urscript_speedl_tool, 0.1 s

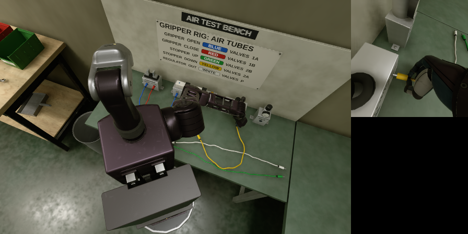R 370 1012 516, -19 88 43, 77 41 -49, 0, tips 12 30 90, 16 46 92, 6 38 54, -8 36 48, -18 35 44. Base. Camera 1046, 1 89 46, 100 -1 0

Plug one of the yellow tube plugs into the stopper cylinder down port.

speedl(in_tool([0.000, 0.000, 0.000, 0.00, 0.00, 0.00]), a=5)
rq_move(255)
set_thumb([0.010, 0.010, 0.000])
set_index([0.008, -0.010, -0.001])
set_middle([0.000, 0.000, 0.000])
set_ring([0.000, 0.000, 0.000])
set_little([0.000, 0.000, 0.000])
set_base([0.000, 0.000, 0.00])
